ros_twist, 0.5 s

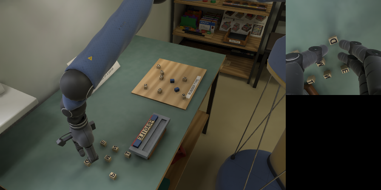R 950 61 58, 3 -2 -100, 48 -88 3, 21, tips 0 -23 177, 15 21 178, -15 21 178. Camera 783 595 797, -7 -75 -66, -99 14 -4

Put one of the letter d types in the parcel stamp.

twist: {linear: {x: 0.009, y: 0.007, z: -0.032}, angular: {x: 0.00, y: 0.00, z: 0.02}}
gripper: {position: 0.025}
thumb: {thumb_x: 0.000, thumb_y: -0.004, thumb_z: 0.000}
index: {index_x: 0.000, index_y: 0.003, index_z: 0.000}
middle: {middle_x: 0.000, middle_y: 0.005, middle_z: 0.000}
